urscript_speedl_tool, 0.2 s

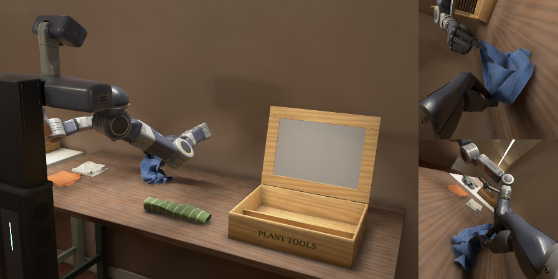R -191 588 1929, -34 90 26, -81 -42 40, 0, tips 15 38 126, 17 52 126, 6 45 63, -10 43 56, -22 42 51. L -283 616 2057, 25 88 41, -90 7 42, 0, tips 14 -39 126, 16 -52 126, 6 -44 63, -10 -43 57, -22 -42 51. Base. Camera 1538, 1 25 97, 100 -2 0

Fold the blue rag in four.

speedl(in_tool([0.000, 0.030, -0.085, 0.00, -0.21, -0.06]), a=5) # right
rq_move(255) # right
set_thumb([0.000, 0.000, 0.000]) # right
set_index([0.000, 0.000, 0.000]) # right
set_middle([0.000, 0.000, 0.000]) # right
set_ring([0.000, 0.000, 0.000]) # right
set_little([0.000, 0.000, 0.000]) # right
speedl(in_tool([-0.007, 0.016, -0.101, 0.13, 0.01, -0.03]), a=5) # left
rq_move(255) # left
set_thumb([0.000, 0.000, 0.000]) # left
set_index([0.000, 0.000, 0.000]) # left
set_middle([0.000, 0.000, 0.000]) # left
set_ring([0.000, 0.000, 0.000]) # left
set_little([0.000, 0.000, 0.000]) # left
set_base([0.000, 0.000, 0.00])
